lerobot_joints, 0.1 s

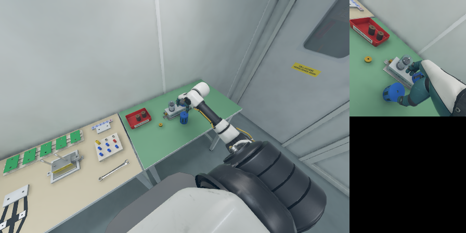R joints 7 40 106 38 -74 7, 476 -400 136, -1 0 -100, 100 6 -1, 68, tips 15 5 125, 24 88 126, 6 89 126, -10 40 66, -21 39 59. Torso joints 453. Base. Head -34 50. Camera 54 -49 701, 53 -36 -77, -56 -83 0
{"j1.pos": 7.4, "j2.pos": 39.7, "j3.pos": 106.5, "j4.pos": 37.6, "j5.pos": -73.5, "j6.pos": 7.4, "grip.pos": 71, "thumb_x.pos": 14.9, "thumb_y.pos": 5.2, "thumb_z.pos": 124.7, "index_x.pos": 23.9, "index_y.pos": 88.5, "index_z.pos": 125.7, "middle_x.pos": 6.4, "middle_y.pos": 88.7, "middle_z.pos": 125.6, "ring_x.pos": -9.6, "ring_y.pos": 39.9, "ring_z.pos": 65.9, "little_x.pos": -21.2, "little_y.pos": 38.9, "little_z.pos": 59.4, "t1.pos": 452.7, "forward.pos": 0.0, "left.pos": 0.0, "turn_left.pos": 0.0, "pan.pos": -34.2, "tilt.pos": 50.1}

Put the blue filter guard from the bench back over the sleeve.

{"j1.pos": 2.9, "j2.pos": 41.4, "j3.pos": 106.8, "j4.pos": 38.2, "j5.pos": -69.0, "j6.pos": 8.1, "grip.pos": 72, "thumb_x.pos": 15.0, "thumb_y.pos": 5.1, "thumb_z.pos": 124.7, "index_x.pos": 23.9, "index_y.pos": 88.6, "index_z.pos": 125.7, "middle_x.pos": 6.4, "middle_y.pos": 88.9, "middle_z.pos": 125.7, "ring_x.pos": -9.6, "ring_y.pos": 40.4, "ring_z.pos": 65.8, "little_x.pos": -21.6, "little_y.pos": 39.6, "little_z.pos": 58.8, "t1.pos": 452.7, "forward.pos": 0.0, "left.pos": 0.1, "turn_left.pos": 0.0, "pan.pos": -34.2, "tilt.pos": 50.1}
